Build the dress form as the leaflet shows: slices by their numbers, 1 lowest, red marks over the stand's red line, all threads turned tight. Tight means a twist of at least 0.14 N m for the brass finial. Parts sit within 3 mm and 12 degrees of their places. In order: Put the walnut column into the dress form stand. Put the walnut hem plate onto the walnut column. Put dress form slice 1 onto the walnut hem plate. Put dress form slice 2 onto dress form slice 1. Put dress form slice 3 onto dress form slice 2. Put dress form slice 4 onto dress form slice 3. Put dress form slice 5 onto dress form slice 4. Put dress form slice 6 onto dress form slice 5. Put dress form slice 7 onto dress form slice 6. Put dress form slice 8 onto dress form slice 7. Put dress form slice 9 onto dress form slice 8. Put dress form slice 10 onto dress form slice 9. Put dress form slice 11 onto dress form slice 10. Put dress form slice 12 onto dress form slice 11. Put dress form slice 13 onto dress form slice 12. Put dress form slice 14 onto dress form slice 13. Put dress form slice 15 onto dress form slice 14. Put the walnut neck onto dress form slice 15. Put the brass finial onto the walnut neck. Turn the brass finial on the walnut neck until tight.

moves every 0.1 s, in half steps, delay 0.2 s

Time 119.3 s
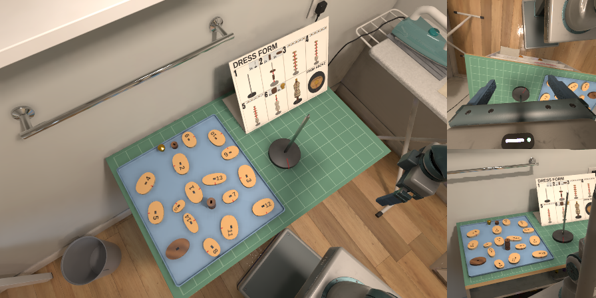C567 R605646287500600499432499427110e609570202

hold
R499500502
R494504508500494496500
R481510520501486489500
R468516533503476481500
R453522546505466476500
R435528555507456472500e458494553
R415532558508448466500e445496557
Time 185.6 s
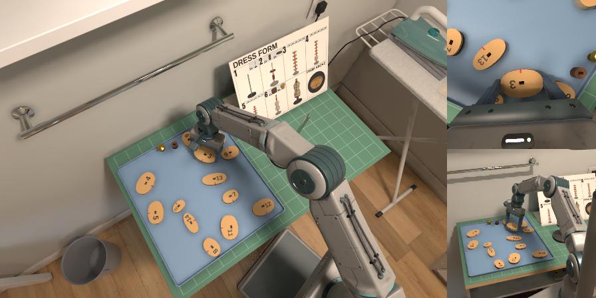C567 R486715333489597477410500543086e551626290

R500514500
R500508500
hold
R500502500
hold
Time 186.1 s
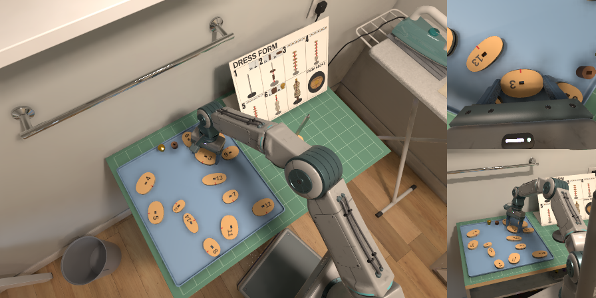C567 R486720333489597477410500544086e550628290

hold
R500502500500500500514
hold
hold
hold
hold
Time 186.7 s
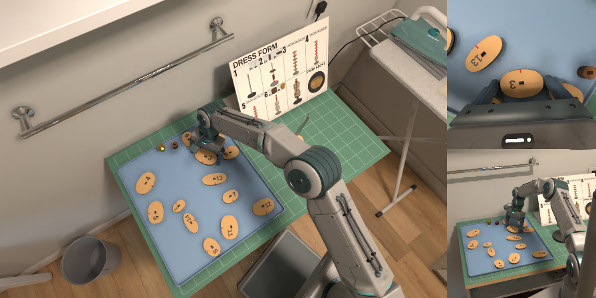C567 R486720333489597477410500544100e550628290

hold
R500478500
R500460500500504500500
R500460500504518502500
R500476500506534505500
R500484500509548509500
R502488501508556511500
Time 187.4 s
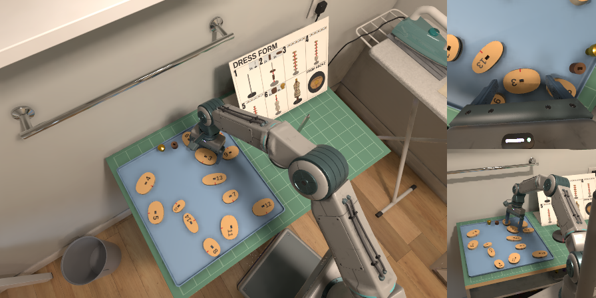C567 R486714333486597480415498552100e551624289

R504488500504560513500
R504490500504560515500
R504490500503558517500
R503490499501558521500
R503490499497558523500
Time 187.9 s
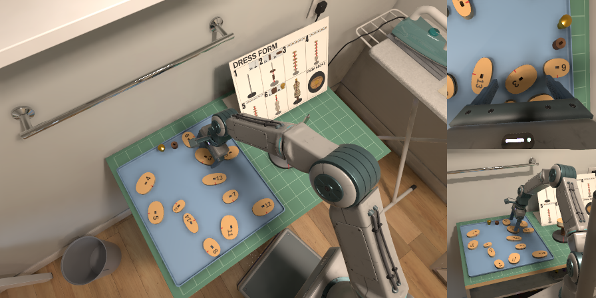C567 R487711333468595498453486587100e557609283

R505490498495556524500e531472491
R505492498494554526500e537480498
R505492498493552528500
R504494500491548527500
R503494499491542527500
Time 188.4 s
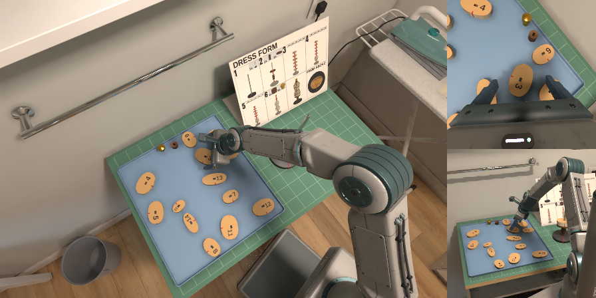C567 R488708333451586516507485599100e564601279

R502496501492534525500
R502498501492526521500
R500500500495518515500
R500500500497510510500
R500500500498504504500
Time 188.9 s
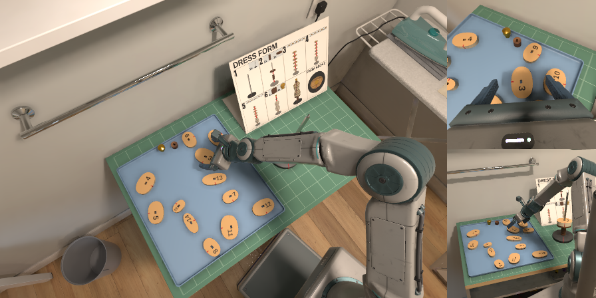C567 R488708333441576528541498591100e576602283

hold
hold
hold
R496504503500500500472
R494508504
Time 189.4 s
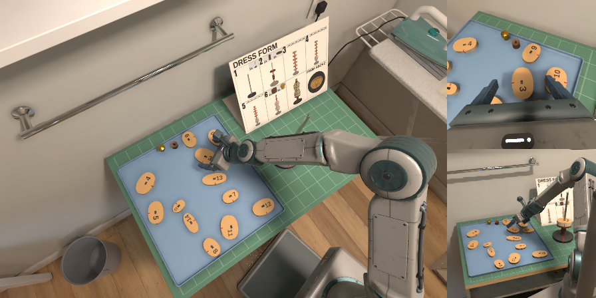C567 R488708333440574529544500590100e579603285

R489516504
R488522505
R488528505
R491532504
R494532504
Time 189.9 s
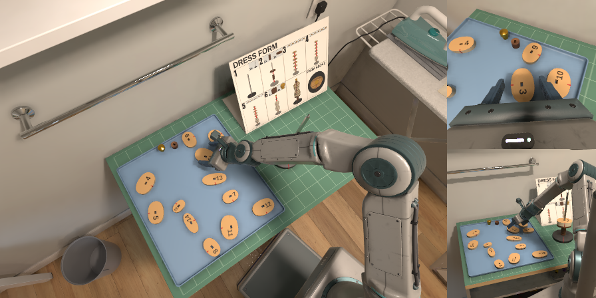C567 R486712334440575529544500590072e577606287

R496528503
R500522500
R500514500
hold
R500502500
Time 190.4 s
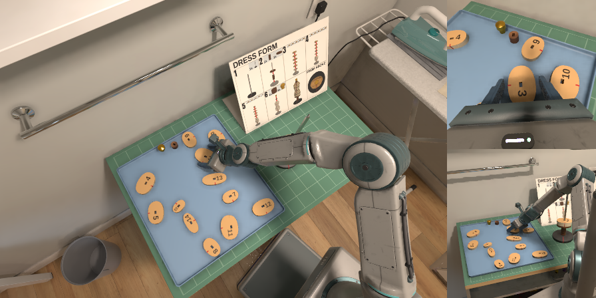C567 R485719334440574529544500590072e576612291

hold
hold
R500500500500500500460
R500500500500500500460
R500500500500500500460
R500500500500500500490
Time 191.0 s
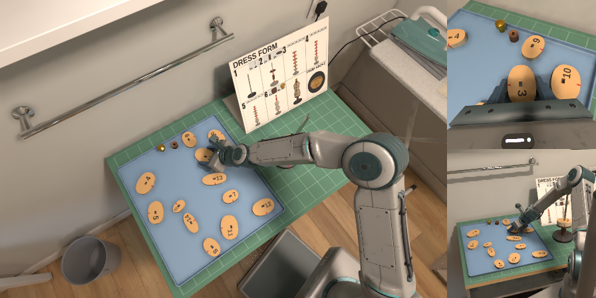C567 R485719334440574529544500590058e576613292

R500500500500500500490
R500500500500500500490
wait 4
R500480500
R503456499500498500500
R512432504500494500500
R524418510501490498500
R540408518499488497500
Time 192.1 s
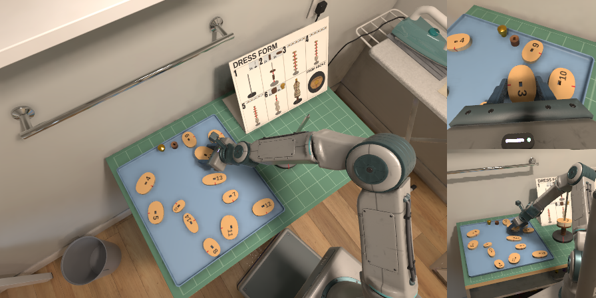C567 R485713334440574528543500590058e576610289

R554402522499486497500
R564402525499486497500
R567404527499486497500e551460465
R569408528498486499500e551470470
R574412530500486500500e546476471
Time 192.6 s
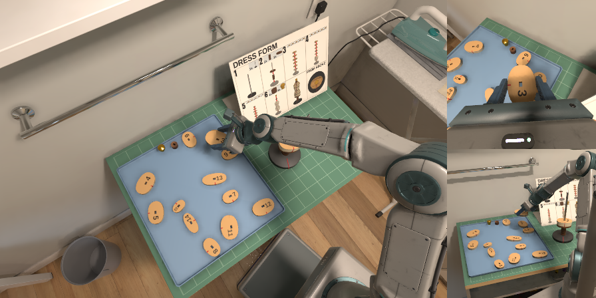C567 R498688340439576522532499595058e584594277

R574414530500486500500e541480476
R579416530500484500500
R582420532498484499500
R584424533498484499500
R589430533500484500500
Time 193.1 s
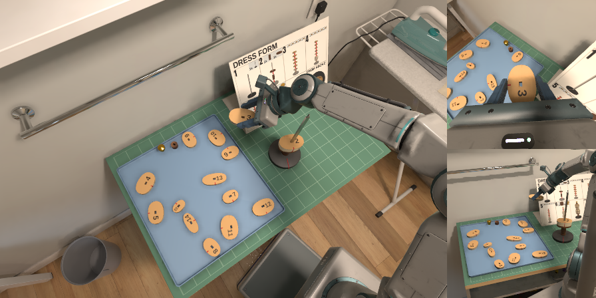C567 R519665348437576513519500598058e596588270

R593436533500482500500
R598442531499482502500
R597448530499482502500
R595458525501480503500e538532526
R589468520501480503500e538536528
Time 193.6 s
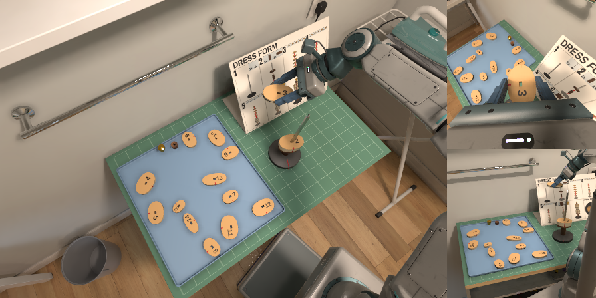C567 R543647356435576502504500600058e604589271

R577478512501482503500
R560482501499484502500
R537490489499488502500
R517496484499492502500
R505498489
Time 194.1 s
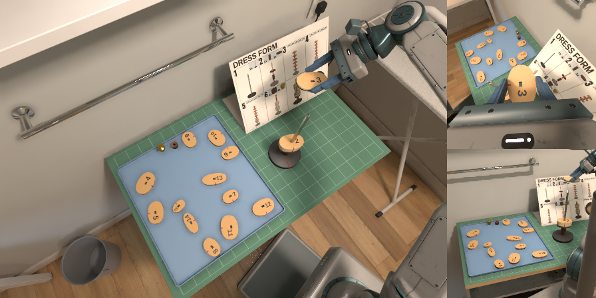C567 R564639359434575492488500599058e613597277

R502498496500498500500
hold
R498500499
hold
R497500492
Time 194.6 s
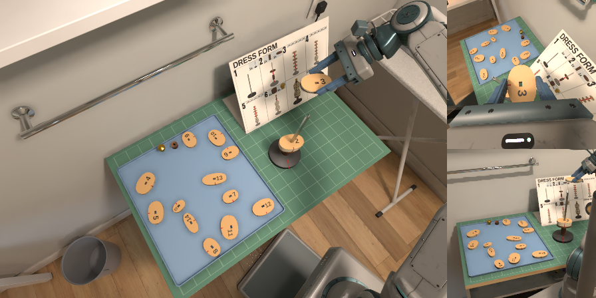C567 R565639357434574489484500599058e614597276

R496500482
R493500470
R489502459
R489502450
R487504446
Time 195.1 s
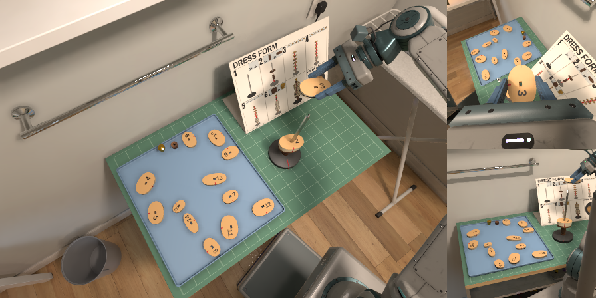C567 R564639352434574490485500599058e614593273

R487506449
R489508454
R493512465
R494514477
R496518489
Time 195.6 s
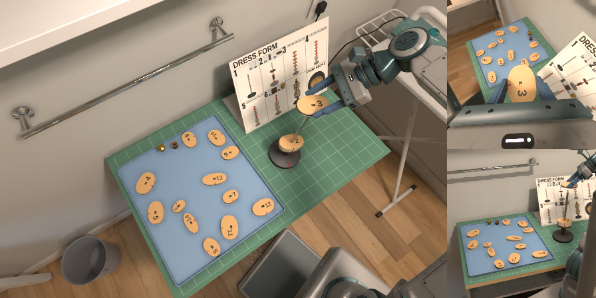C567 R561641339434574490485500599058e614584261

R499518497e509502500
R500518500
R502518501
hold
hold
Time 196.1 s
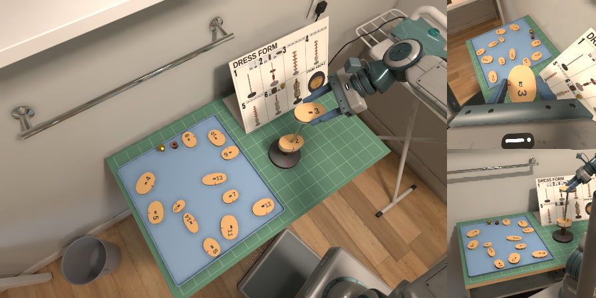C567 R560646337434574490484500599058e614583259

R500500500
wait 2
R501508498
R501516498
R500526500
R500538500
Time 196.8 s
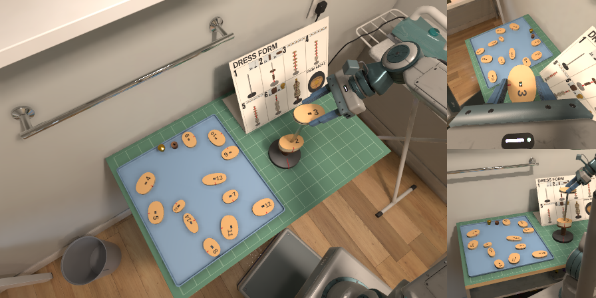C567 R560648337434574489484500599058e615584260

R500552500
R500566500
R500584500
R500598500e522530531
R500604500e524536537
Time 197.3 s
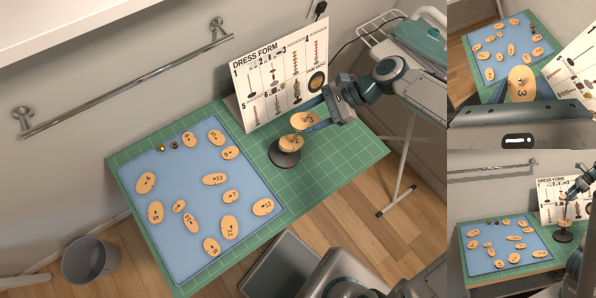C567 R560659337434574489484500599058e616586263

R500602500e522538538
R500586500e515534532
R500564500
R500542500
R500524500
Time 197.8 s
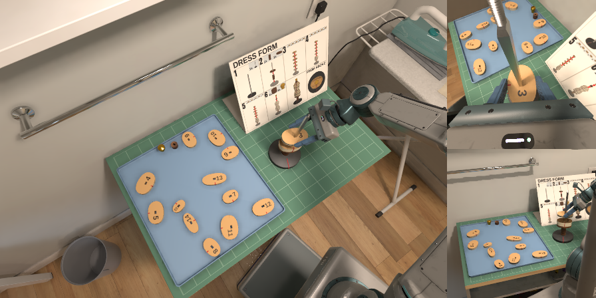C567 R560685337434574489484501599058e622596272

R500512500
hold
hold
R500502500501502498517
hold
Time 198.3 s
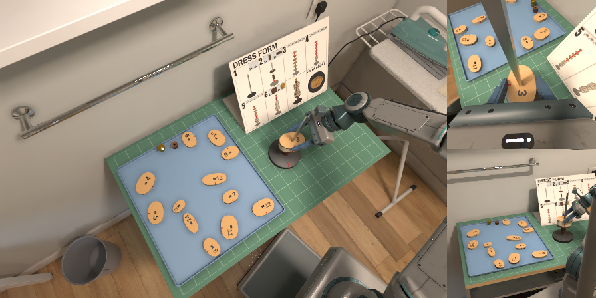C567 R560691337434574489484500599058e622599275

R500502500500500500500
hold
hold
hold
R500478500500500500522
